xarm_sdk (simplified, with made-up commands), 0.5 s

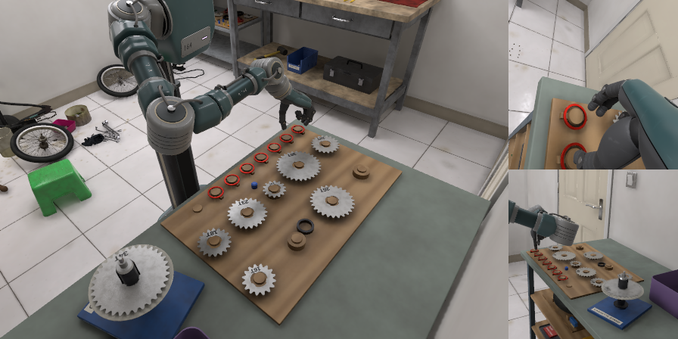R 429 68 58, 1 -4 -100, 55 83 -3, 57, tips 15 11 124, 23 83 125, 6 83 125, -10 40 66, -22 39 60. Base. Camera 815 -719 653, -42 61 -67, 84 55 -4
arm.set_servo_cartesian([429.1, 68.3, 58.5, -178.4, 1.9, 146.4])
arm.set_gripper_position(504)
arm.move_thumb(15.1, 10.9, 124.1)
arm.move_index(23.5, 83.0, 125.0)
arm.move_middle(6.3, 82.7, 125.0)
arm.move_ring(-10.0, 39.9, 66.1)
arm.move_little(-21.7, 39.2, 59.8)
base.move(0.0, 0.0, 0.0)

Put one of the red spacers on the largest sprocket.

arm.set_servo_cartesian([431.5, 91.7, 53.3, -180.1, 0.6, 143.8])
arm.set_gripper_position(507)
arm.move_thumb(14.7, 11.2, 124.1)
arm.move_index(23.4, 82.6, 124.8)
arm.move_middle(6.3, 82.8, 125.0)
arm.move_ring(-10.1, 39.9, 66.1)
arm.move_little(-21.5, 39.2, 59.9)
base.move(-0.1, 0.0, 0.0)
